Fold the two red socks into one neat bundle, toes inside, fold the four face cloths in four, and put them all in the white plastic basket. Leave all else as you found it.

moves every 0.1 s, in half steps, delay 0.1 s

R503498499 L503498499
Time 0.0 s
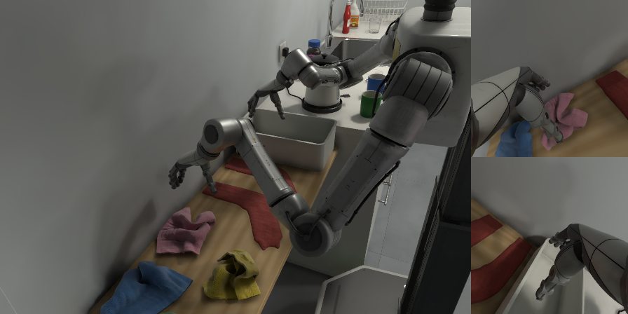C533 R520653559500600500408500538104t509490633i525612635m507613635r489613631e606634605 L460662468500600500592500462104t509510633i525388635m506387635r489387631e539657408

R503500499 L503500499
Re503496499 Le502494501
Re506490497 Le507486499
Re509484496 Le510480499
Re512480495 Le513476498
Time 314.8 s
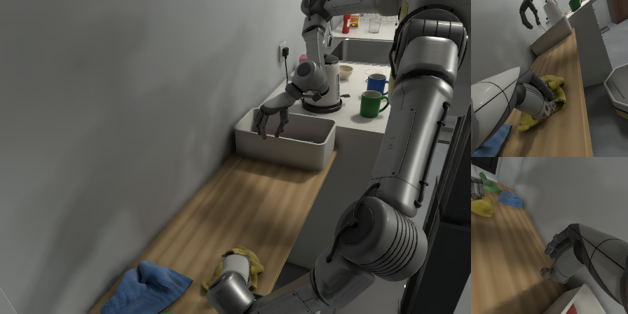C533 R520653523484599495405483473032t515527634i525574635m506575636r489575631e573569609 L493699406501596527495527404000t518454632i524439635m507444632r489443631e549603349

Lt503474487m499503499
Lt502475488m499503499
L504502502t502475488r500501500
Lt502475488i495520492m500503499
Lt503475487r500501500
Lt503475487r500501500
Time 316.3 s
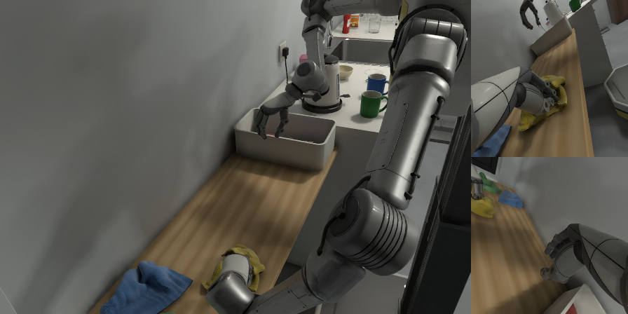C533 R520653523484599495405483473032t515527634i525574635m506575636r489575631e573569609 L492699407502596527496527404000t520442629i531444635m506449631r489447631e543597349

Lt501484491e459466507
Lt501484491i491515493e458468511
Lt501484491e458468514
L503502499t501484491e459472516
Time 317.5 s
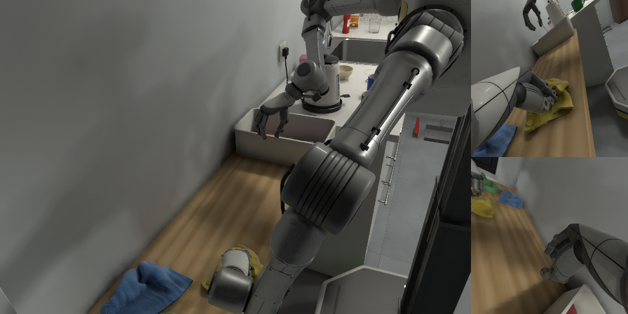C533 R520653523484599495405483473032t515527634i525574635m506575636r489575631e573569609 L492692406501596526498526404000t520442630i524437637m506450632r489449631e528576350

L502482501t501482490i496527489
Lt501481489
Lt501481489
L502496501i493524489r500496500
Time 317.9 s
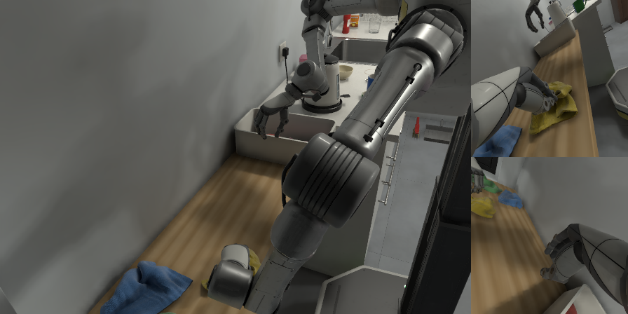C533 R520653523484599495405483473032t515527634i525574635m506575636r489575631e573569609 L492690406501597526498526404000t520443630i527439637m505452631r489449631e528575350

L500488504500506500500t503489493i495520492m501499500
L497478510497512501500t502493495i495516494m501498501
L492468514497518501500t500503498i495507497m501492502r500493501
L490462515497524501500t496520503i496491501m500485503r500485501
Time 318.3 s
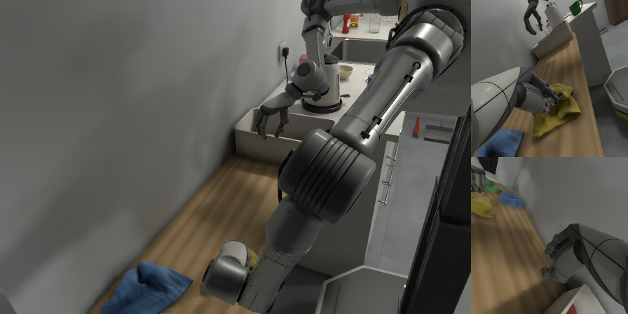C533 R520653523484599495405483473032t515527634i525574635m506575636r489575631e573569609 L491687407502597525491525404000t520444629i529442636m506450632r489444631e526572351

L488456518497530501500t495529504i498487501m501478504r500480501
L487456523496532500500t495530504i500482501m500484502r500486499
L488464526496532500500i500486501m500487501r500492499
L490474526495534502500t499507500i499493499
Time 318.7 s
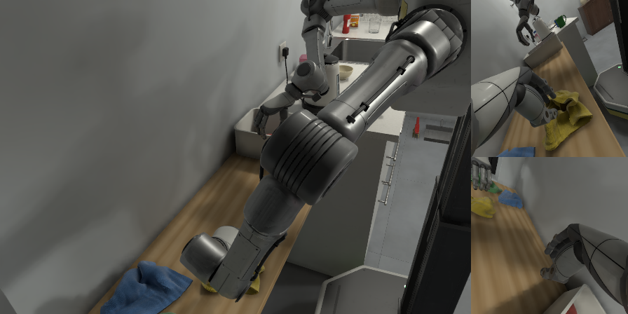C533 R520653523484599495405483473032t515527634i525574635m506575636r489575631e573569609 L488679411507597521470522407031t515474633i527425637m507429635r489425631e520566355

L490484526495534502500t500501501
L490492526495534502500
L493498530495536502500i499500500
L492500535495538504500i499501500
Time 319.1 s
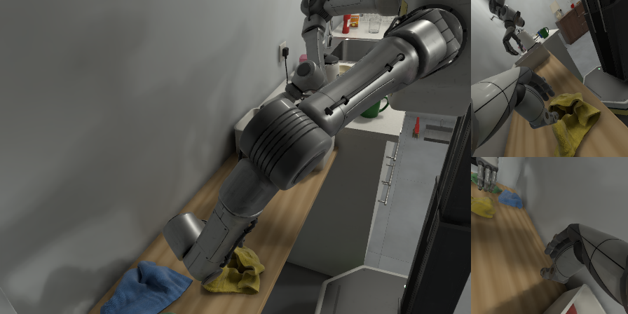C533 R520653523484599495405483473032t515527634i525574635m506575636r489575631e573569609 L486677417510598516447518417036t514476634i526423636m506424635r489424631e512566363

L493502537495538504500t500499500
L495502538495536504500i500501499
L495502538495536504500
L496502537495536504500e461506563
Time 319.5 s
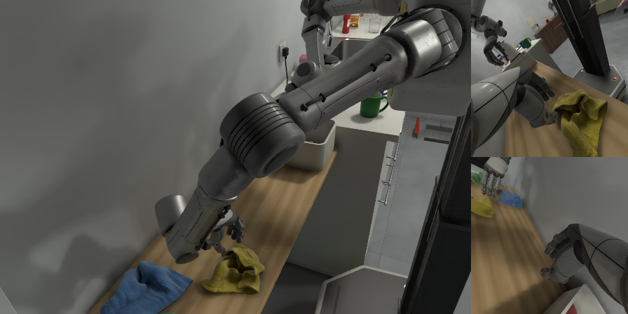C533 R520653523484599495405483473032t515527634i525574635m506575636r489575631e573569609 L484678424510599510426514434034t514475634i525424636m506424635r489424631e505568374

L500506534494534506500t500499501
L499506531494532506500
L501506528495530504500
L502506522495526504500
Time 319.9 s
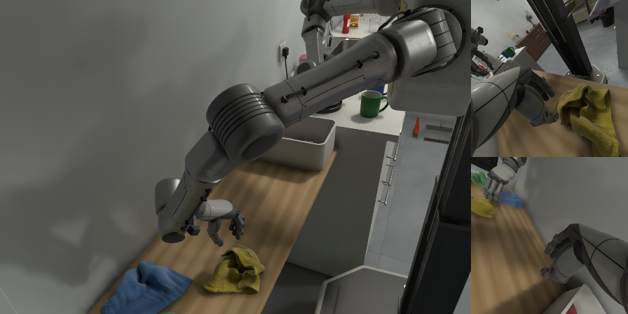C533 R520653523484599495405483473032t515527634i525574635m506575636r489575631e573569609 L484680430508600505412509453034t514474635i525424635m506424635r489424631e500568384

L503512515497522505500
L505516512497518505500
L505528507498516504500
L504542505498514504500
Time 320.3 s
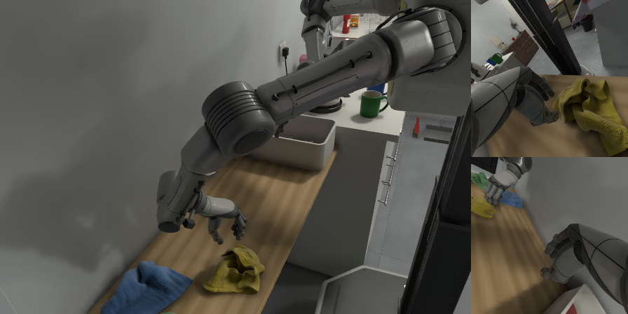C533 R520653523484599495405483473032t515527634i525574635m506575636r489575631e573569609 L484684433505600502406506466033t514474635i525424635m506424635r489424631e498571390

L505552503498512504500
L505552503498510504500
L504546502501506498500
L502538501504502493500
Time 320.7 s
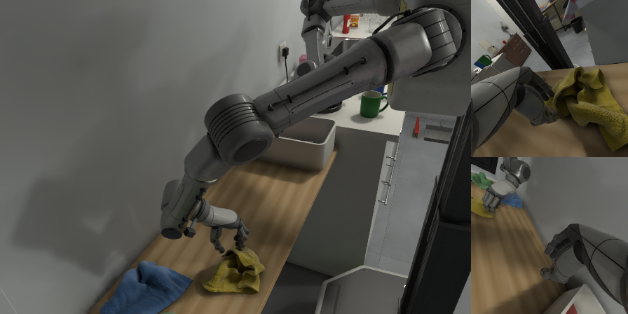C533 R520653523484599495405483473032t515527634i525574635m506575636r489575631e573569609 L484695433505600501404505473033t514474635i525424635m506424635r489424631e498580396

L500528500504500489500
L501520498503500486500
L500510500
hold
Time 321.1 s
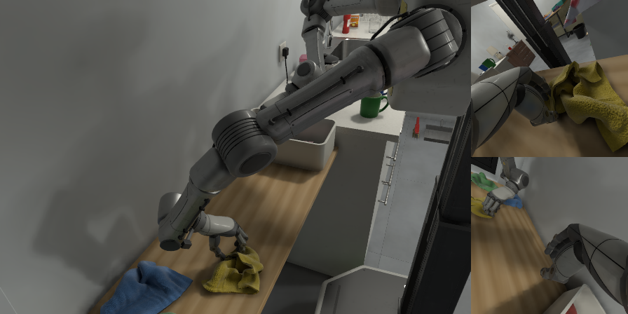C533 R521653523484599495405483473032t515527634i525574635m506575636r489575631e573569609 L484699433513599504405514473033t515473634i525424635m506424635r489424631e500589400

Lt500501500i499501500
Lt500502500
hold
L504504500
L504502500t500500501i500502500m500502500r500502500
L504500500t500497500i500503500r500504500
Lt501488498i500507499m500504499r500506500
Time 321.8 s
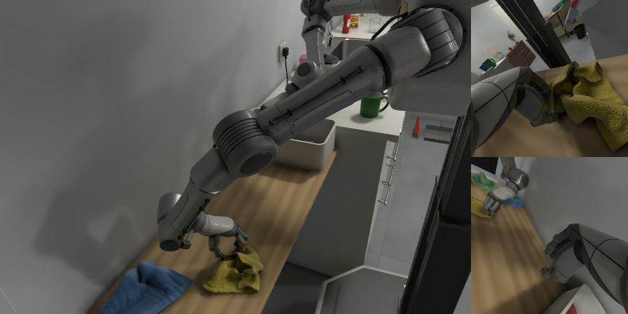C533 R520653523484599495405483473032t515527634i525574635m506575636r489575631e573569609 L484699433513599504405514473032t515473634i525424636m506425635r489425631e500588400

Lt502480494i499512497m500506498r500506500
Lt502480494i499513497m500507498
Lt501486496r500503500
L503500499t499495499m500503500r500503500
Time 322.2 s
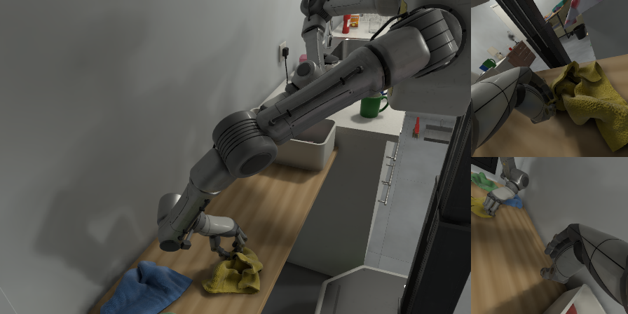C533 R520653523484599495405483473032t515527634i525574635m506575636r489575631e573569609 L484699433513599504405514473008t518457630i524433634m506431634r489431631e500589400

Lt498500501i500503500r500503500
L504500502t498503502i500502500r500503500
L502502501t498505502i500501500m500500501r500503500
Lt498505502m500501501r500503500
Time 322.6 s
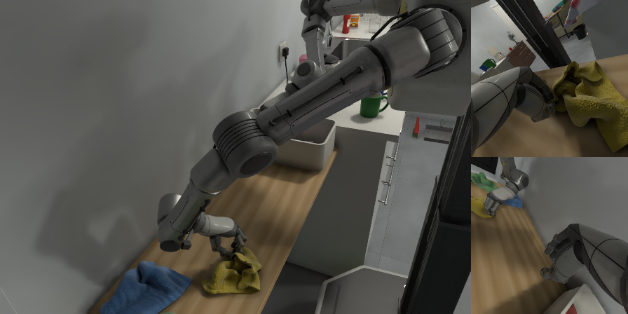C533 R520653523484599495405483473032t515527634i525574635m506575636r489575631e573569609 L484699433513599504405514473007t517457632i524435634m506433634r489435631e500589401

Li500500501
Lt499505501
L503502499t499505501i500499501m500499500r500499500
Lt499505502i501499501m500500501r500496500
Lt499501501i501500500m500501500r500499500
Lt500496499i500502499r500502500
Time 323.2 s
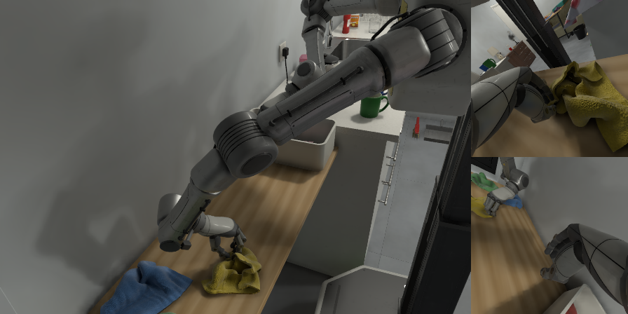C533 R520653523484599495405483473032t515527634i525574635m506575636r489575631e573569609 L484699433514599504405514473010t517461633i524435635m506433635r489435631e500589401

L503502499t500494499i499504499m500503499r500504500
Lt500494498
Lt501489496i499508497m500505498r500502500
Lt502481492i499513495m500507497
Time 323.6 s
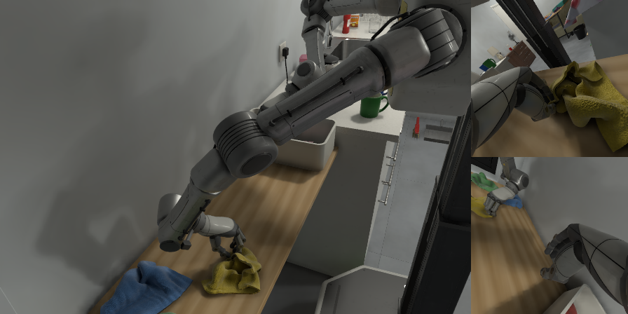C533 R520653523484599495405483473032t515527634i525574635m506575636r489575631e573569609 L484699433514599504405514473004t518457632i524436635m507435635r489439631e500589401

Lt502476489i498516494m500508497r500501500
Lt502477489i498516494
L503502499t502477489m499507497
Lt502477489i498517494m499508497r500501500
Lt502476489r500502500
Lt502476488i497518493
